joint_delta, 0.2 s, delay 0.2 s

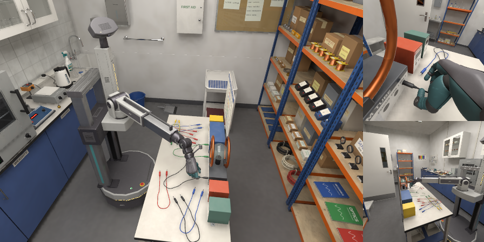R joints 38 87 245 -23 -46 74, 720 -566 56, 47 -3 -88, -6 -100 0, 9, tips 18 28 104, 17 68 105, 6 36 86, -9 31 78, -18 32 70. Torso joints 611. Base. Camera 644 -1469 1152, -4 81 -59, 100 5 1

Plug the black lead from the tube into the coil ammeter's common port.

R505507489507495489501t500499500i499499500m500500501r500500500l501500500 B500500500
